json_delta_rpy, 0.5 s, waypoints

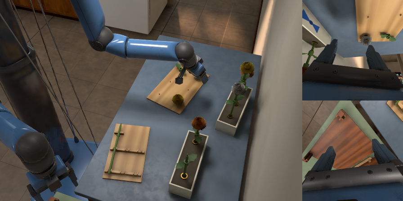R 441 -216 210, 7 0 -100, 20 98 1, 94. L 426 528 139, 5 51 -86, -99 15 3, 74. Base. Camera 905 -324 1048, -44 50 -75, 75 66 0

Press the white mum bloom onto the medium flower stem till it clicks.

{"right": {"position": {"x": 0.0, "y": -0.1, "z": -0.1}}, "left": {"position": {"x": -61.0, "y": 77.6, "z": -50.3}, "rotation": {"roll": 4.1, "pitch": -2.2, "yaw": -0.2}}, "base": {"forward": 0.1, "left": -0.1, "turn_left": 0.0}}
